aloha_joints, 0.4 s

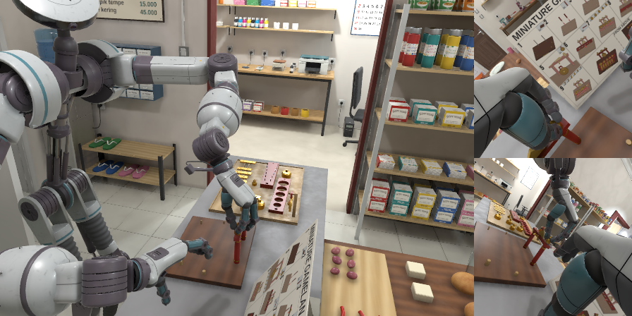R joints 22 50 -3 97 108 -66 -64, 619 -354 994, 22 43 -87, 37 79 49, 119, tips 21 -14 152, 30 130 154, 6 130 154. L joints 106 17 -109 99 52 -60 80, 694 -141 1016, 0 1 -100, -96 30 0, 4, tips 23 -46 152, 33 -68 153, 8 -73 154. Torso joints 545. Base. Camera 909 -969 1620, -24 88 -41, 96 28 4
[1.851, 0.298, -1.905, 1.727, 0.909, -1.052, 1.399, 0.03, 0.023, -0.046, 0.152, 0.033, -0.068, 0.153, 0.008, -0.073, 0.154, 0.383, 0.877, -0.044, 1.693, 1.890, -1.157, -1.119, 1.00, 0.021, -0.014, 0.152, 0.030, 0.130, 0.154, 0.006, 0.130, 0.154, 0.545, 0.000, 0.000, 0.000]

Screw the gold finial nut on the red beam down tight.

[1.882, 0.358, -1.961, 1.658, 1.243, -0.641, 0.642, 0.00, 0.021, -0.060, 0.148, 0.032, -0.064, 0.152, 0.009, -0.064, 0.151, 0.388, 0.877, -0.045, 1.692, 1.889, -1.158, -1.117, 1.00, 0.021, -0.014, 0.152, 0.030, 0.130, 0.154, 0.006, 0.130, 0.155, 0.544, 0.000, 0.000, 0.000]
